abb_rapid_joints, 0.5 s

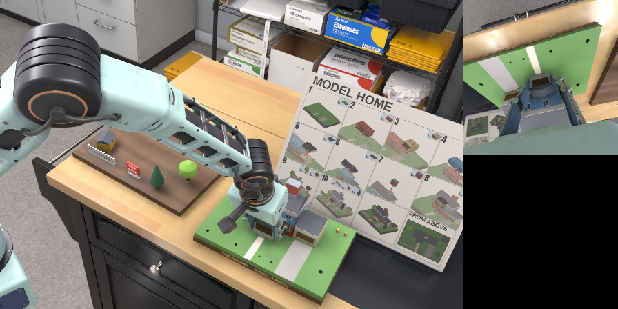R joints 52 38 31 105 -2 27 -52, 555 -188 56, 35 15 -92, -40 92 0, 50. Torso joints 420. Base. Camera 53 -676 865, 47 58 -66, 81 -59 6
MoveAbsJ [52.1,38.2,30.7,105.0,-1.5,26.9,-51.7], vmax, fine, tool0;
g_MoveTo 49.7;
Set_torso [419.8];
Set_base [0.0,0.0,0.0];

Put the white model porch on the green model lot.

MoveAbsJ [51.4,38.1,30.1,105.0,-1.9,27.0,-51.2], vmax, fine, tool0;
g_MoveTo 65.9;
Set_base [0.0,-0.1,0.0];
